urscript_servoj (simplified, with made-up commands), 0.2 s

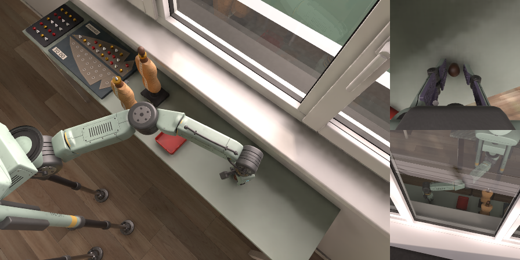R joints 19 96 97 54 -99 -88 -46, 695 -482 29, 0 0 -100, -44 -90 0, 38. Torso joints 611. Base. Camera 435 -530 1006, 26 30 -92, 72 -70 -2
servoj([0.3328, 1.6746, 1.6941, 0.9415, -1.7250, -1.5372, -0.8063])
rq_move(175)
set_torso([0.611])
set_base([0.000, 0.000, 0.0000])

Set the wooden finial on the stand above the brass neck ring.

servoj([0.3310, 1.6686, 1.6949, 0.9456, -1.7195, -1.5311, -0.8090])
set_base([0.000, 0.000, -0.0004])
